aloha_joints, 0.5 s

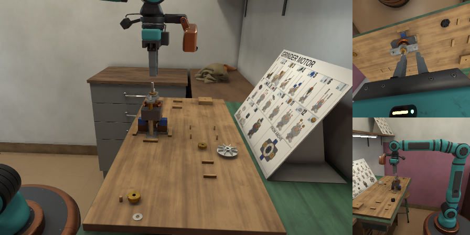R joints -22 -5 98 0 87 11, 563 208 210, 0 0 -100, -20 98 0, 25. Camera 807 -484 357, -22 90 -38, 97 25 2
[-0.392, -0.092, 1.710, 0.000, 1.518, 0.192, 0.23]

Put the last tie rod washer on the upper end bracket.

[-0.158, -0.095, 1.744, 0.004, 1.489, -0.051, 0.30]
